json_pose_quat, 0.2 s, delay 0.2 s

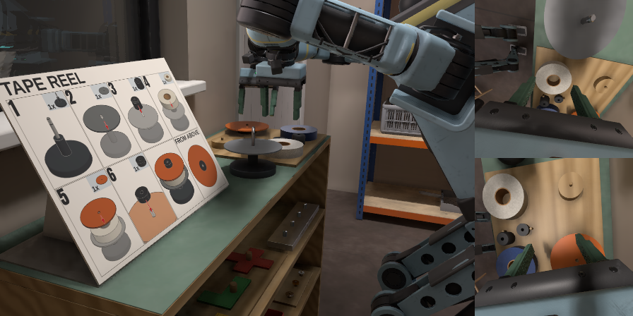R 544 -70 88, -4 35 -94, 99 10 0, 82. L 419 100 123, 1 -13 -99, 100 -5 2, 70. Base. Camera 100 1162 339, 36 -89 -29, -93 -38 1
{"right": {"position": [0.544, -0.070, 0.088], "rotation": [0.134, -0.659, -0.731, -0.118], "gripper": 0.082}, "left": {"position": [0.419, 0.100, 0.123], "rotation": [0.050, 0.724, 0.687, -0.041], "gripper": 0.070}, "base": [0.000, 0.000, 0.000]}

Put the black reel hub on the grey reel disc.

{"right": {"position": [0.577, -0.158, 0.083], "rotation": [0.127, -0.683, -0.709, -0.121]}, "left": {"position": [0.415, 0.004, 0.097], "rotation": [0.016, 0.764, 0.645, -0.015]}}
